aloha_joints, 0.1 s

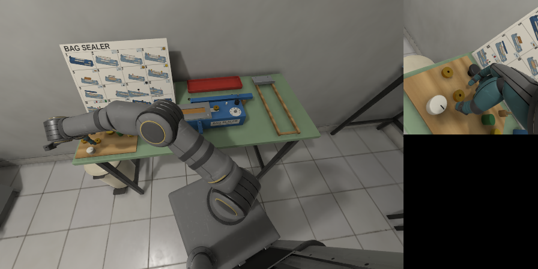R joints -29 49 33 68 -65 59 82, 502 387 823, 0 0 -100, 100 -5 0, 27, tips 13 12 105, 13 67 105, 5 37 62. Torso joints 415. Base. Head -25 57. Camera 3 130 1374, 49 -23 -84, -42 -91 0
[-0.504, 0.850, 0.579, 1.188, -1.135, 1.033, 1.428, 0.34, 0.013, 0.012, 0.105, 0.013, 0.067, 0.105, 0.005, 0.037, 0.062, 0.415, 0.000, 0.000, 0.000, -0.436, 0.996]

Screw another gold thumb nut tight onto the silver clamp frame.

[-0.511, 0.868, 0.563, 1.205, -1.151, 1.007, 1.458, 0.23, 0.013, 0.018, 0.105, 0.013, 0.062, 0.105, 0.005, 0.037, 0.062, 0.415, 0.000, 0.000, 0.000, -0.436, 0.996]
